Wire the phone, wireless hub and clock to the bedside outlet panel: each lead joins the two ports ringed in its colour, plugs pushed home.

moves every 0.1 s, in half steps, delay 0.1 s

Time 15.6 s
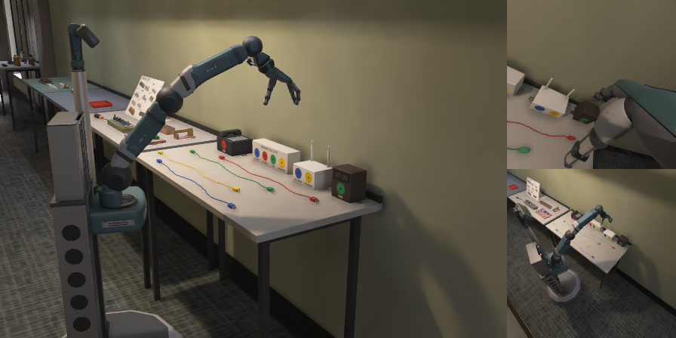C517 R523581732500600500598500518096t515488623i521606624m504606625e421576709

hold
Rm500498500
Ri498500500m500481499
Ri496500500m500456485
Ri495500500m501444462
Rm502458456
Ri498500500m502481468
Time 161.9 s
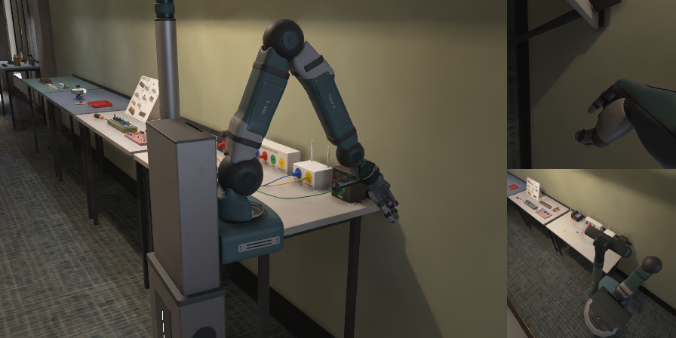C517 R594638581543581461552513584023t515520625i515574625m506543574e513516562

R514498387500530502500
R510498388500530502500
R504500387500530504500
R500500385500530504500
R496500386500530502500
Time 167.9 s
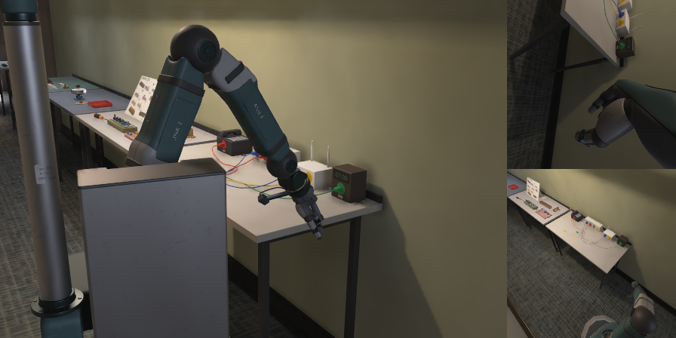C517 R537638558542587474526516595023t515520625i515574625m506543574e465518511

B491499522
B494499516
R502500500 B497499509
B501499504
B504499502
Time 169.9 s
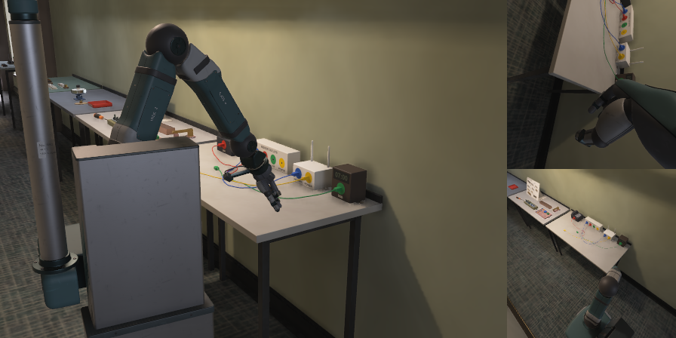C517 R511638610544587477518516597023t515520625i515574625m506543574e445518554

B562502506
B565502505
B566502504
B567502504
B569502503
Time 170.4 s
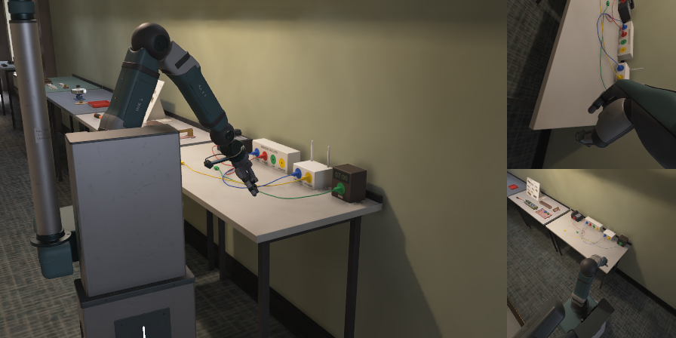C517 R495638644545587478516516597023t515520625i515574625m506543574e430518586

B571501502
B573501501
B573501503
B574501504
R500500498 B575501503
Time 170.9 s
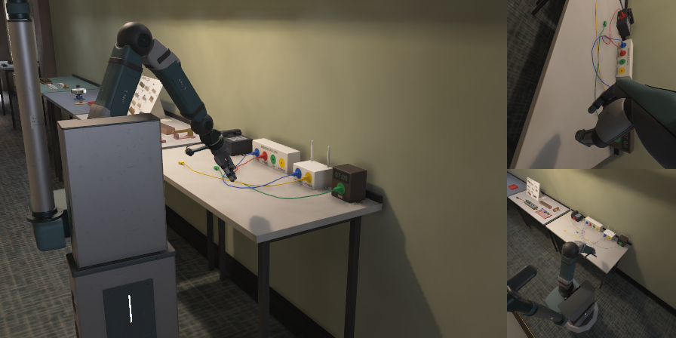C517 R476638681545587479514516598023t515520625i515574625m506543574e412518621

B574501503
B575501504
B575501504
B574501503
B573501503
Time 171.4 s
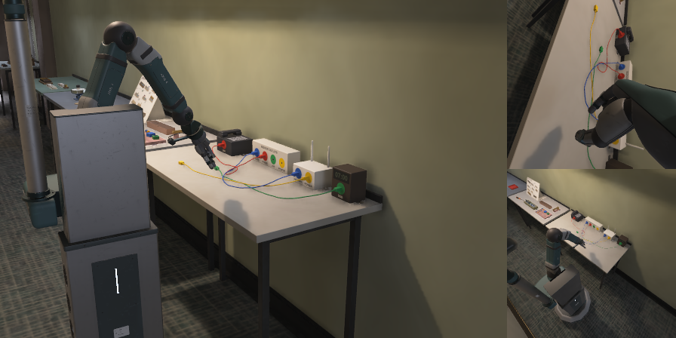C517 R455638720546587480512517598023t515520625i515574625m506543574e393518659

B572501504
B571501503
B570500503
B569500502
B567500504
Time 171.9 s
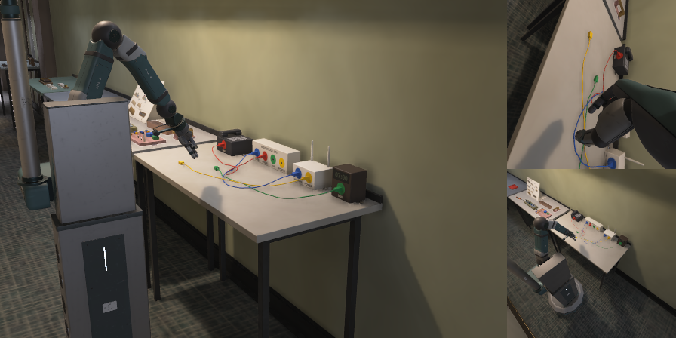C517 R436638756546587481510516598023t515520625i515574625m506543574e374518694

B563500504
B561500504
B559500503
B557500503
B554500504
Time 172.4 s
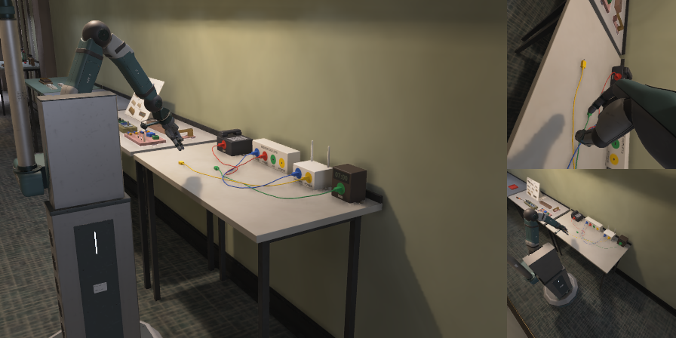C517 R418638787546587481509516598023t515520625i515574625m506543574e357518725

B550500504
B547500503
B544500503
B541500503
B536500503
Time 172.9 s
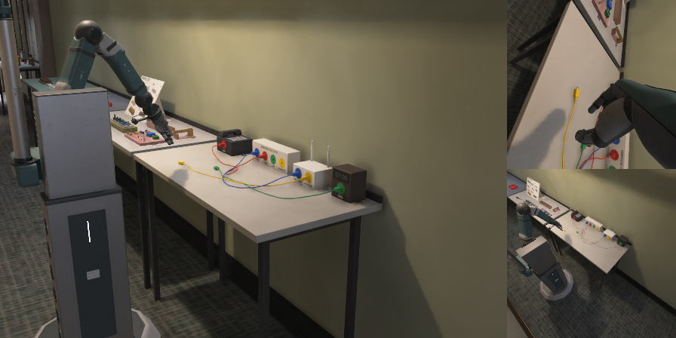C517 R403638811547587482508517598023t515520625i515574625m506543574e343518749

B533500503
B529500502
B525500502
B521500502
B517500501
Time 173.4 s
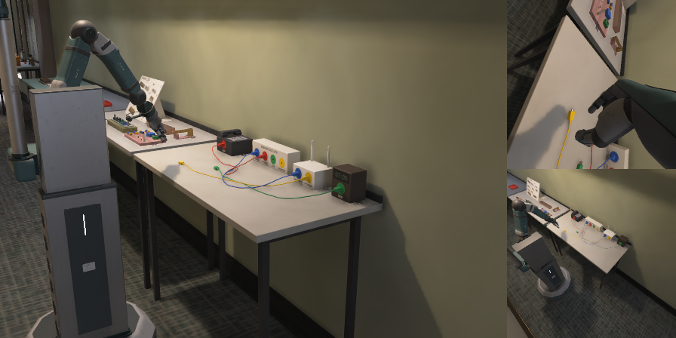C517 R394638826547587482507517598023t515520625i515574625m506543574e334518764

B513500501
B508500501
B504500501
hold
hold
